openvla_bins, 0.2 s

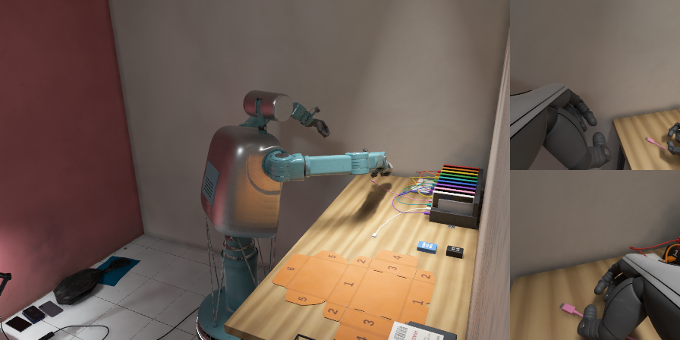R 616 31 2069, -17 56 81, 94 -15 30, 11, tips 18 28 106, 17 66 108, 7 43 74. L 364 -167 2055, 62 78 7, -33 34 -88, 6, tips 18 -32 107, 18 -62 108, 6 -43 74. Base. Camera 804, -5 -94 -34

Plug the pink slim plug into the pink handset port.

128 130 131 128 128 128 30 128 128 128 128 128 128 128 128 128 128 128 128 128 128 128 15 128 128 128 128 128 128 128 128 128 128 128 128
